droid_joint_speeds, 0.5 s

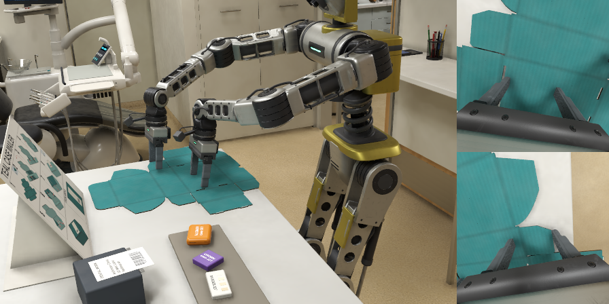R joints 84 16 -110 49 102 -61 23, 602 -136 870, 12 10 -99, 16 -98 -8, 75. L joints 75 13 -96 81 66 -77 80, 489 21 866, 18 3 -98, 15 -99 0, 90. Torso joints 455. Base. Camera 699 1446 1502, -19 -91 -36, -97 23 -5

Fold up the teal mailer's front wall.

[0.10, 0.03, -0.04, 0.08, 0.03, -0.03, 0.04, 0.33, -0.01, -0.01, 0.00, -0.01, 0.00, 0.01, 0.00, 0.18, 0.004, 0.000, 0.000, 0.000]
